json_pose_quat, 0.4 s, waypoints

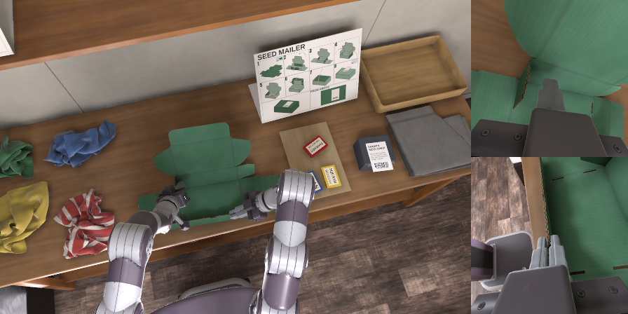R 392 -159 68, 3 76 -65, 100 -6 -3, 6. L 524 1 111, 64 -32 -70, -7 -93 36, 0. Base. Camera 95 -93 1390, 36 -9 -93, -24 -97 0
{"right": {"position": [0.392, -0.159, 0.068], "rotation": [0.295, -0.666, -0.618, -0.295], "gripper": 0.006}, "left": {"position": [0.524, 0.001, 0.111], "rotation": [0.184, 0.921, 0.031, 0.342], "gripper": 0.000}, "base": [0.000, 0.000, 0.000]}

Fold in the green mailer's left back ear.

{"right": {"position": [0.392, -0.159, 0.066], "rotation": [0.297, -0.667, -0.616, -0.296], "gripper": 0.000}, "left": {"position": [0.524, 0.022, 0.113], "rotation": [0.010, 0.928, -0.029, 0.371]}}
